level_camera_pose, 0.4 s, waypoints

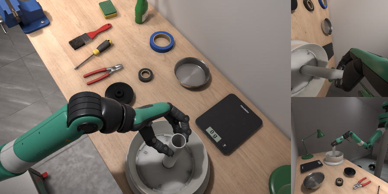R 98 610 201, 60 65 -48, 63 -1 78, 32, tips 19 27 153, 30 79 154, 6 80 154. Camera 837, 3 87 49, 100 -3 0
R525652300560565452563499578032t500500500i500500500m500500500

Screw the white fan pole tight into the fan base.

R525653300554564445571500570017t507544484i499472489m501486495
